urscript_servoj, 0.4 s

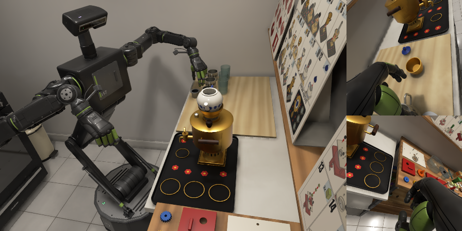R joints 100 81 -77 132 -102 83 -129, 391 -299 258, 0 0 -100, 100 0 0, 8, tips 17 31 106, 18 64 108, 7 43 74, -10 41 66, -22 39 60. L joints 84 105 -86 115 109 -55 -30, 342 429 151, -2 -1 -100, -83 55 0, 74, tips 15 -2 125, 23 -92 126, 6 -92 125, -10 -40 66, -21 -39 59. Torso joints 375. Base. Camera 1024 -708 827, -51 65 -56, 83 55 -12
servoj([1.7399, 1.4189, -1.3375, 2.3123, -1.7815, 1.4430, -2.2459]) # right
rq_move(235) # right
set_thumb([0.017, 0.031, 0.106]) # right
set_index([0.018, 0.064, 0.108]) # right
set_middle([0.007, 0.043, 0.074]) # right
set_ring([-0.010, 0.041, 0.066]) # right
set_little([-0.022, 0.039, 0.060]) # right
servoj([1.4630, 1.8413, -1.5070, 2.0071, 1.9003, -0.9545, -0.5205]) # left
rq_move(58) # left
set_thumb([0.015, -0.002, 0.125]) # left
set_index([0.023, -0.092, 0.126]) # left
set_middle([0.006, -0.092, 0.125]) # left
set_ring([-0.010, -0.040, 0.066]) # left
set_little([-0.021, -0.039, 0.059]) # left
set_torso([0.375])
set_base([0.000, 0.000, 0.0000])

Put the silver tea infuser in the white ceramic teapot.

servoj([1.7366, 1.4200, -1.3405, 2.3139, -1.7862, 1.4394, -2.2446]) # right
set_thumb([0.017, 0.031, 0.107]) # right
set_index([0.018, 0.063, 0.108]) # right
set_little([-0.021, 0.039, 0.060]) # right
servoj([1.4643, 1.9390, -1.6954, 1.9151, 2.0720, -0.9217, -0.9686]) # left
rq_move(56) # left
set_torso([0.376])
set_base([0.000, 0.000, -0.0002])
